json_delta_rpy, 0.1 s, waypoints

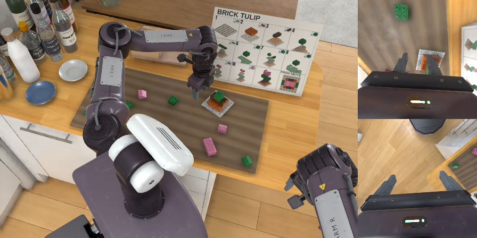R 407 -175 323, 0 0 -100, 0 100 0, 110. L 503 392 104, 0 0 -100, 95 31 0, 47. Base. Camera -20 -232 1176, 30 45 -84, 83 -56 0

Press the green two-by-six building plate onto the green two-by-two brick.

{"right": {"position": {"x": -0.2, "y": 1.1, "z": 0.2}, "rotation": {"roll": 0.0, "pitch": -0.1, "yaw": 0.0}}, "left": {"position": {"x": -105.3, "y": 54.3, "z": -12.5}, "rotation": {"roll": -0.1, "pitch": 0.0, "yaw": 2.5}}, "base": {"forward": -0.4, "left": 0.4, "turn_left": 0.0}}
